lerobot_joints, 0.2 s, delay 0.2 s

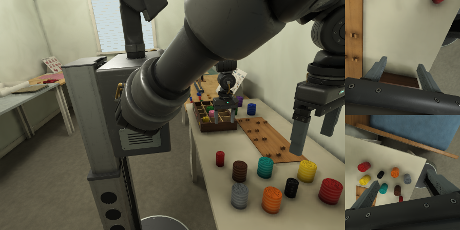R joints 149 46 -130 120 -79 36 -142, 419 -360 343, 0 0 -100, -90 -43 0, 110. L joints 108 25 -114 125 -68 4 94, 426 177 129, 0 0 -100, -100 6 0, 70. Torso joints 719. Base. Camera 110 -680 571, 6 91 -41, 99 -10 -7
{"right_j1.pos": 149.1, "right_j2.pos": 46.4, "right_j3.pos": -129.5, "right_j4.pos": 119.8, "right_j5.pos": -78.7, "right_j6.pos": 36.1, "right_j7.pos": -142.4, "right_grip.pos": 100, "left_j1.pos": 107.6, "left_j2.pos": 25.2, "left_j3.pos": -113.6, "left_j4.pos": 124.9, "left_j5.pos": -68.0, "left_j6.pos": 4.4, "left_j7.pos": 93.9, "left_grip.pos": 63, "t1.pos": 719.1, "forward.pos": 0.0, "left.pos": 0.0, "turn_left.pos": 0.0}

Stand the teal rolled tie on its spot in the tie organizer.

{"right_j1.pos": 149.1, "right_j2.pos": 46.5, "right_j3.pos": -129.5, "right_j4.pos": 119.9, "right_j5.pos": -78.7, "right_j6.pos": 36.1, "right_j7.pos": -142.4, "right_grip.pos": 100, "left_j1.pos": 105.6, "left_j2.pos": 10.4, "left_j3.pos": -110.6, "left_j4.pos": 110.5, "left_j5.pos": -68.0, "left_j6.pos": 8.3, "left_j7.pos": 95.6, "left_grip.pos": 63, "t1.pos": 719.4, "forward.pos": 0.1, "left.pos": 0.0, "turn_left.pos": 0.0}
